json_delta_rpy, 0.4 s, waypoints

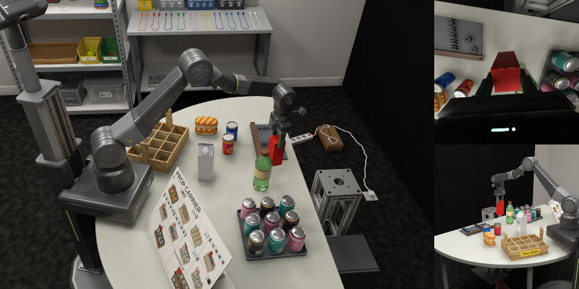R 665 305 215, 0 0 -100, 49 -87 0, 52. Base. Camera 649 -879 1184, -15 74 -65, 98 22 2

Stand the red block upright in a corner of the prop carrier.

{"arm": {"position": {"x": -119.4, "y": 74.4, "z": 14.6}, "rotation": {"roll": 0.2, "pitch": 0.2, "yaw": -9.3}, "grip": 0.38}, "base": {"forward": 0.0, "left": -0.1, "turn_left": 0.0}}
